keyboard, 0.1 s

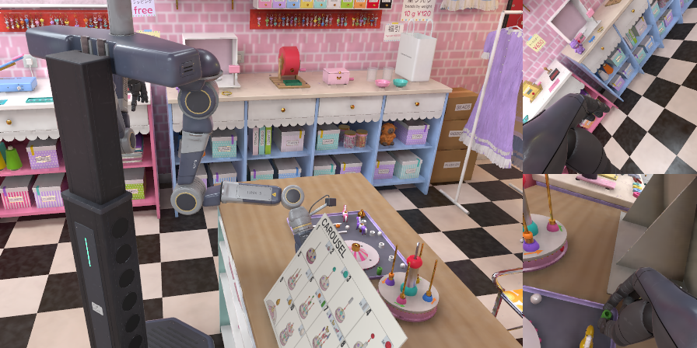R 203 831 1044, 37 93 2, 5 0 -100, 2, tips 15 34 125, 16 58 126, 6 43 70, -10 40 61, -21 40 56. L -470 569 1752, 0 100 -1, -16 -1 -99, 96, tips 15 12 123, 21 -106 124, 4 -106 125, -13 -107 122, -28 -104 102. Base. Camera 858, 1 44 90, 100 -3 0

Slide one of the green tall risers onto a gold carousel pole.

R> r9 x2
